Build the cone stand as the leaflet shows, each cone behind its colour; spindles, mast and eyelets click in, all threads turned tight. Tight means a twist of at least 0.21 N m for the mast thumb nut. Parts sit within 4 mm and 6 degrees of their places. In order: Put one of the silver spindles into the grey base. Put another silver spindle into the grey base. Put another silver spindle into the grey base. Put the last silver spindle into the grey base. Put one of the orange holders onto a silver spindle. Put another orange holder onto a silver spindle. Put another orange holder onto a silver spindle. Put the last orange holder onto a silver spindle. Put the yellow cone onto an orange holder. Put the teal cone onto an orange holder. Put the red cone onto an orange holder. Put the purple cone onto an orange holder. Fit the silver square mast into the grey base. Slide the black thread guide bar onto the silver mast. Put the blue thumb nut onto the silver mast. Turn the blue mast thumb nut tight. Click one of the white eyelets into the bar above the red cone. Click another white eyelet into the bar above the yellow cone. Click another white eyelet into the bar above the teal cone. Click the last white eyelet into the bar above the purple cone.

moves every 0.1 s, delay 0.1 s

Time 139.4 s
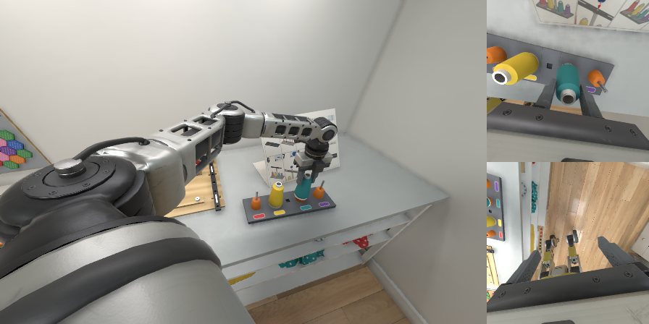C538 R593546255500600500566500424110e610503186 L563616360500600500598500521043e494547343 E549538

L500506500e500503499
Le500500500
hold
hold
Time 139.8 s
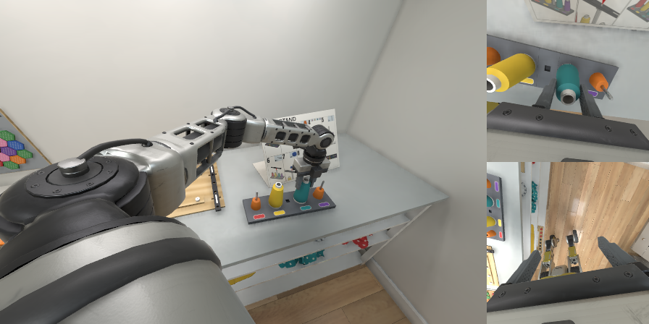C538 R593546255500600500565500424110e610503186 L563619360501600500598499521043e494548342 E549538

L500500500500500500525
hold
hold
hold
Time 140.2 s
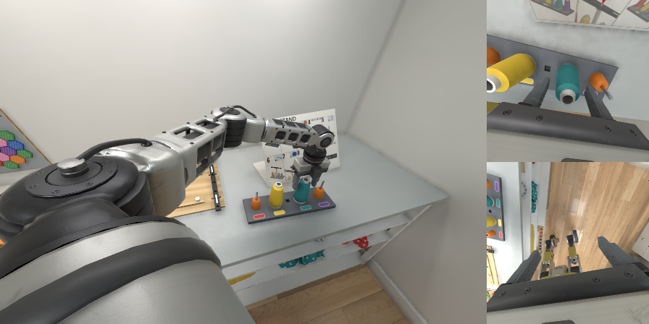C538 R593546255500600500565500424110e610503186 L563619360501600500598499521068e494548343 E549538

L500498500
L500490500500501500500
L499479500501502500500
L495469503502504500500
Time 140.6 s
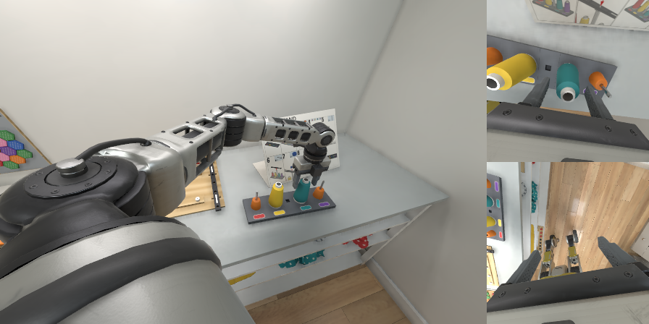C538 R593546255500600500565500424110e610503186 L563616360501600500598499520068e494547343 E549538

L488465507503505500500
L478470513503506499500
L468479517503506499500e468486509
L459486522503506500500
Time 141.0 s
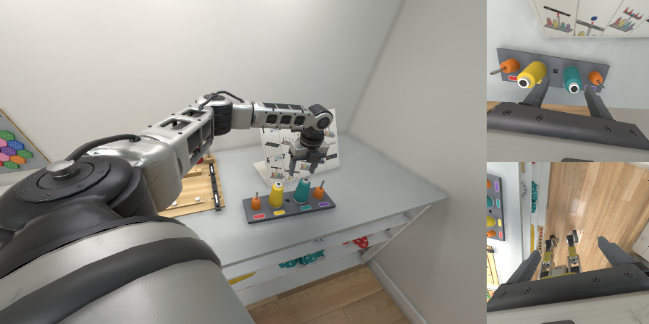C538 R593546255500600500565500424110e610503186 L554602365502600505599497512068e483539346 E549538

L454490525504507500500
L452491526504508500500
L452492526504508499500
L452491526504507499500
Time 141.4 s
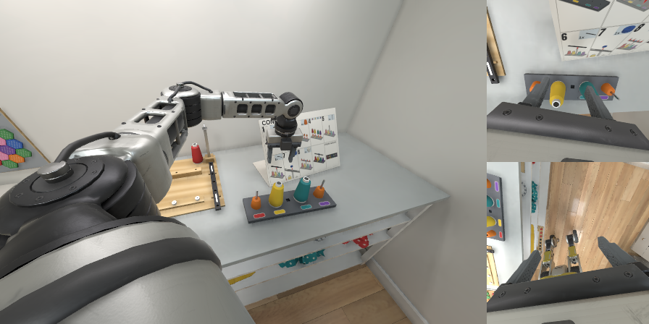C538 R593545255500600500566500424110e610502186 L533597376504599511600496500068e463536347 E549538

L452491526504507500500e459495493
L452492526504507500500e462495491
L452492526504507500500e464497490
L452492526504507500500e466499488
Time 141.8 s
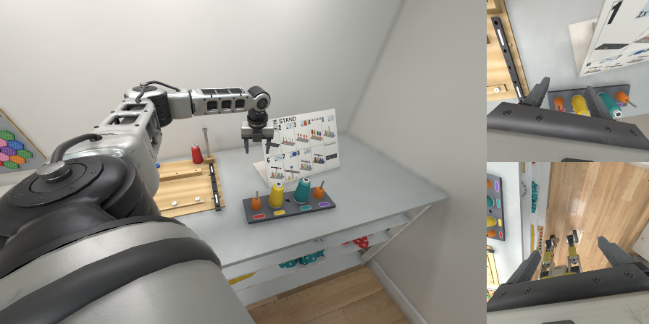C538 R593546255500600500565500424110e610503186 L515595386506599516599496491068e450536345 E549538

L452491526504507499500
L452491526504508499500
L452492526504508500500
L453492526504507500500
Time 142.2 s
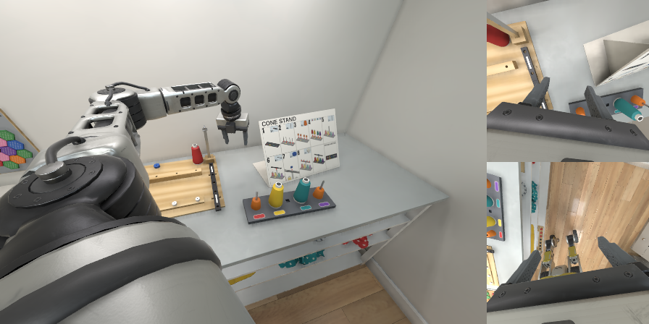C538 R593546255500600500565500424110e610503186 L494591397509597521598495479068e436536339 E549538

L453492526504507499500
L452491526505507499500
L452491526505508500500
L452491526504508500500
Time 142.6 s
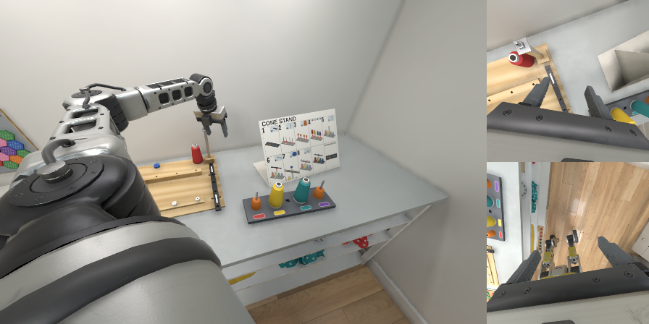C538 R593546255500600500565500424110e610503186 L471587409513596527594496467068e426536333 E549538

L453492526504507500500
L454492525504507499500
L457495523504507499500
L464505520504506500500
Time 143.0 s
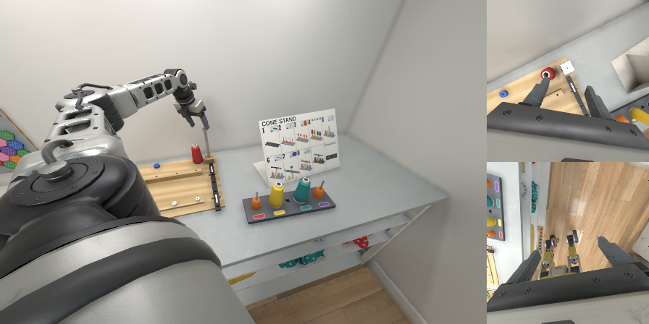C538 R593546255500600500565500424110e610503186 L453584419517594529591497458068e426536333 E549538

L472516516504506500500
L483529510504506500500
L492537505504506500500
L498534502503504500500
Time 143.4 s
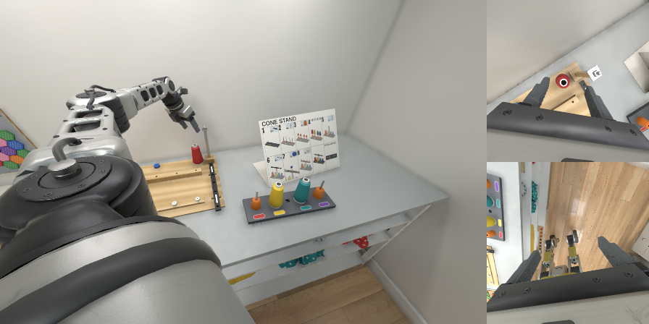C538 R593546255500600500565500424110e610503186 L443593424520592533587499450068e428537334 E549538

L500525500502503500500
L500513500
hold
hold
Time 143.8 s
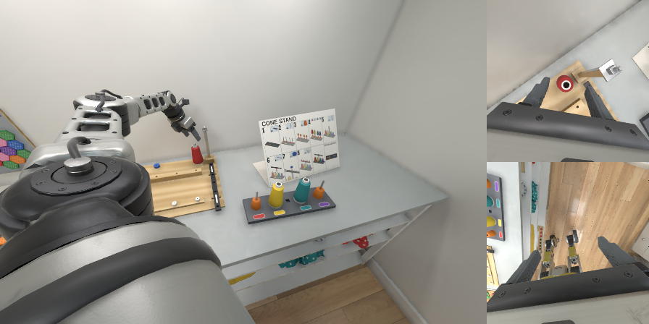C538 R593546255500600500565500424110e610503186 L443601425522591534585500447068e429538335 E549538

hold
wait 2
L501510499
L501522499
L501535500
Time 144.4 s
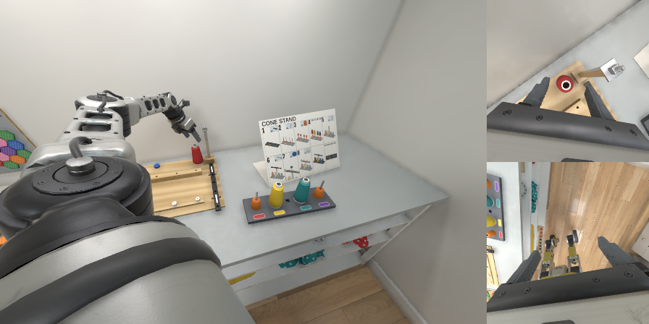C538 R593546255500600500565500424110e610503186 L443606424522591534585500447068e430539335 E549538

L500541500
L500535500
L499524500
L499512500
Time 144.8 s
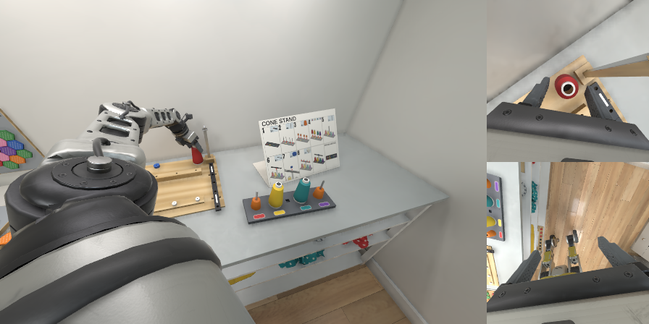C538 R593546255500600500565500424110e610503186 L443619424522591534585500447068e434544337 E549538

hold
hold
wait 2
L500500500500500500470
hold
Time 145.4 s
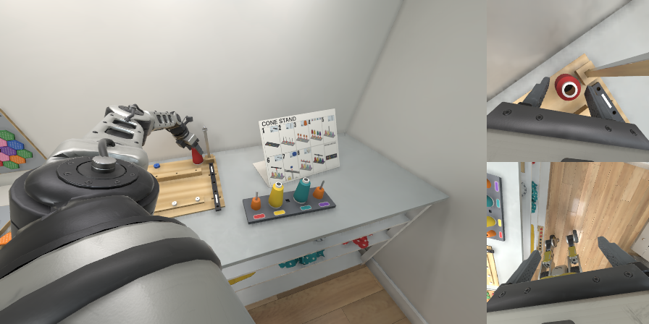C538 R593546255500600500565500424110e610503186 L443621424522591534585500447068e436546338 E549538

hold
hold
L501498500
L501490500500499500493
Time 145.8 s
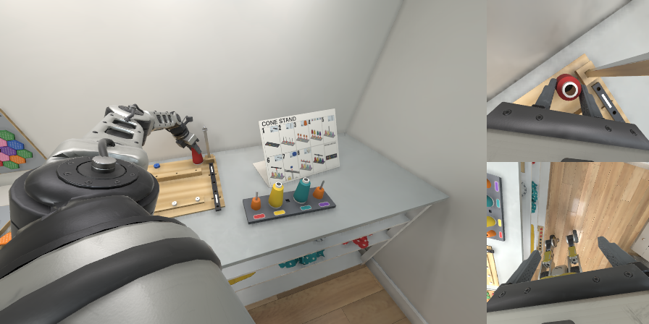C538 R593546255500600500565500424110e610503186 L443621424522591534585500447043e436546338 E549538

L500478500500498500504
L499462500500496500500
L499451500500495500500
L499445500500494500500
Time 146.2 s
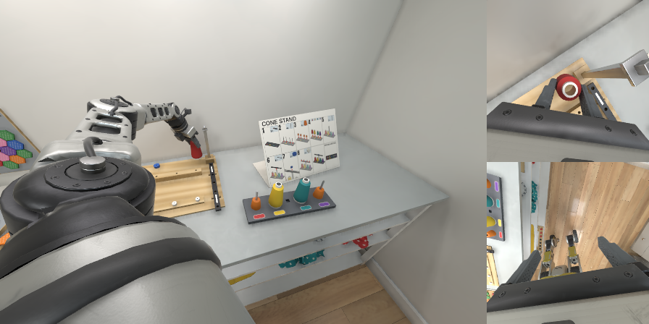C538 R593546255500600500565500424110e610503186 L443609424520592535587500450043e431541336 E549538

L500444500500494500500
L500445500500494500500
L501447499500495500500
L503452496501495500500
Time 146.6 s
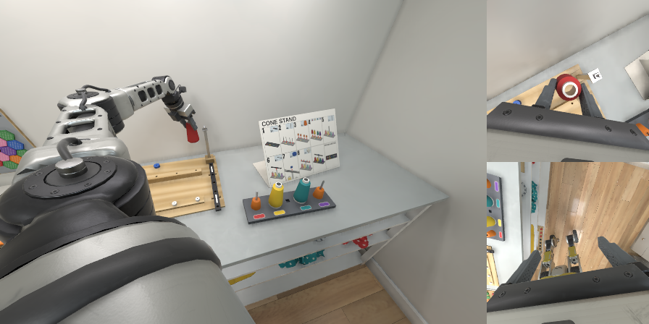C538 R593546255500600500565500424110e610503186 L443586424517592537591500458043e426536333 E549538

L507457493501495500500
L510464490500496500500
L514469487500496500500
L518477483500496500500
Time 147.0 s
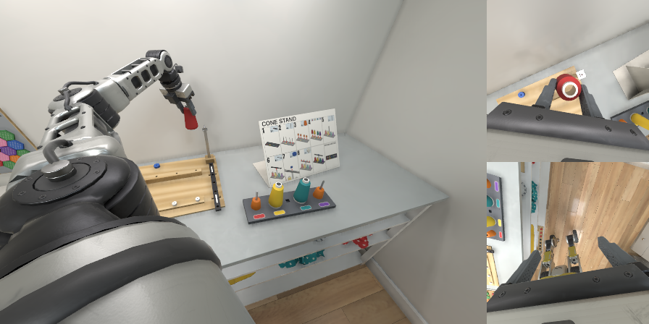C538 R593546255500600500565500424110e610503186 L447566420514591538594501465043e424534331 E549538

L521484479500497499500
L525493475500497499500
L528500471499496500500
Re500500500 L533507467499495500500e491504492
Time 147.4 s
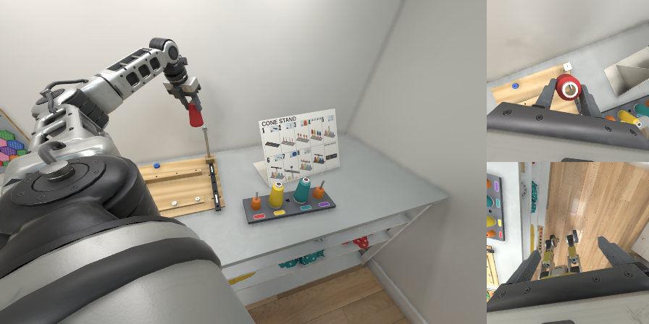C538 R593546255500600500565500424110e610503186 L456562411512591539595500470043e420534328 E549538

L536513465500495500500
L537517464500494499500
L536520463499494500500
L536521463499494500500
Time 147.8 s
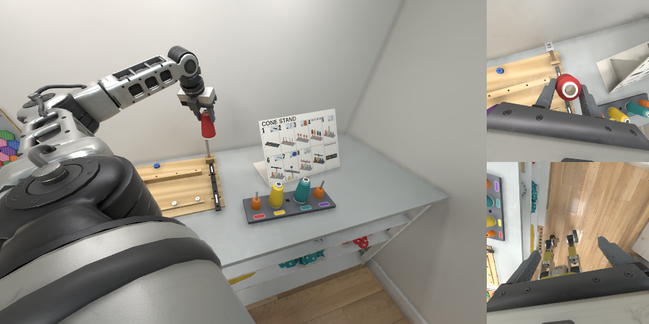C538 R593546255500600500565500424110e610503186 L473569394508591540598501480043e417535325 E549538

L537521463499494500500
L537520463500494499500
L537520463500494499500
L536520463500495500500
